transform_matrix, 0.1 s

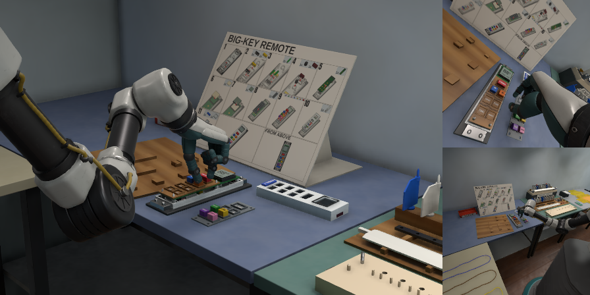R 506 -461 66, 3 -3 -100, 68 -73 4, 6, tips 15 32 124, 15 61 126, 6 44 74, -9 41 65, -22 39 59. Base. Camera -866 -582 582, 95 6 -32, 6 -100 -1
matrix: 0.732 0.680 0.034 0.506 0.681 -0.732 -0.028 -0.461 0.005 0.044 -0.999 0.066; gripper: 0.006; thumb: 0.015 0.032 0.124; index: 0.015 0.061 0.126; middle: 0.006 0.044 0.074; ring: -0.009 0.041 0.065; little: -0.022 0.039 0.059
base: 0.000 0.000 0.000

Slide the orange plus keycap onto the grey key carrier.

matrix: 0.735 0.677 0.039 0.529 0.678 -0.734 -0.035 -0.449 0.005 0.052 -0.999 0.063; little: -0.021 0.039 0.059
